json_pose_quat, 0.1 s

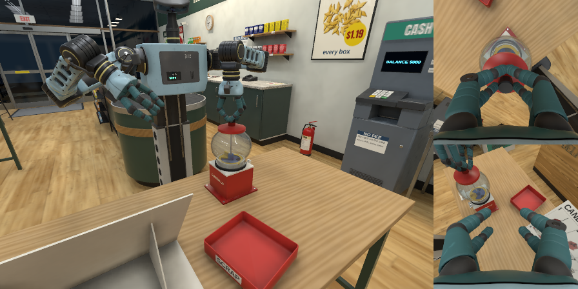R 514 -261 386, 36 64 -68, 87 -49 0, 46, tips 19 -31 131, 19 31 131, -19 31 131, -19 -31 131. L 503 15 318, 0 0 -100, -71 -70 0, 0, tips 19 6 127, 19 -4 126, -19 -19 131, -19 19 131. Base. Camera 1100 -417 519, -78 49 -38, 53 85 -1
{"right": {"position": [0.514, -0.261, 0.386], "rotation": [0.202, -0.793, -0.461, -0.344], "gripper": 0.046, "thumb": [0.019, -0.031, 0.131], "index": [0.019, 0.031, 0.131], "middle": [-0.019, 0.031, 0.131], "ring": [-0.019, -0.031, 0.131]}, "left": {"position": [0.503, 0.015, 0.318], "rotation": [0.001, -0.922, 0.387, -0.001], "gripper": 0.000, "thumb": [0.019, 0.006, 0.127], "index": [0.019, -0.004, 0.126], "middle": [-0.019, -0.019, 0.131], "ring": [-0.019, 0.019, 0.131]}, "base": [0.000, 0.000, 0.000]}

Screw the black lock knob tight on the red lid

{"left": {"position": [0.502, 0.015, 0.317], "rotation": [0.001, -0.908, 0.419, -0.001], "thumb": [0.019, -0.008, 0.119], "index": [0.019, 0.016, 0.112], "middle": [-0.019, 0.016, 0.111], "ring": [-0.019, -0.017, 0.110]}}
